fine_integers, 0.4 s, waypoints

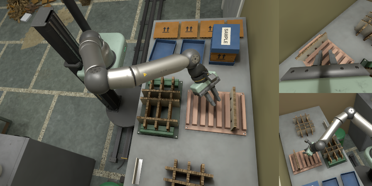R 656 -239 990, 51 -44 -74, -66 -75 0, 21. Camera 557 -599 1797, -26 41 -88, 96 17 -21
65550,-23881,99003,25408,-9576,9850,2114

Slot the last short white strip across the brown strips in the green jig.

70360,-25331,98795,22080,-14547,8068,2114
